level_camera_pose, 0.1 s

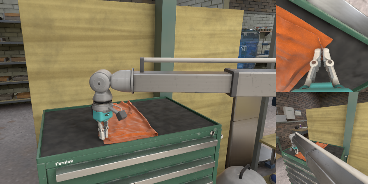R -119 329 661, -1 100 1, -61 0 -79, 2. Camera 1306, 0 25 97, 100 0 0
R470582415499600501439500421002

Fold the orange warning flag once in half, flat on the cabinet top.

R470580415499600501439500421000
